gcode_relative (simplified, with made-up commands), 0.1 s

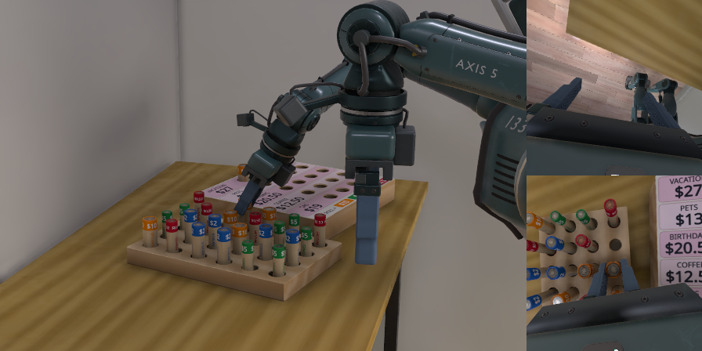R 551 -193 78, 47 -12 -88, -25 -97 0, 24. L 328 432 264, 0 0 -100, 0 -100 0, 110. Base. Camera 328 1312 583, 12 -95 -28, -99 -13 0

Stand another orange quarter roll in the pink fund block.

T1 G91 G1 X0.0 Y-3.5 Z17.8 A0.0 B0.1 C-0.3 S0.0
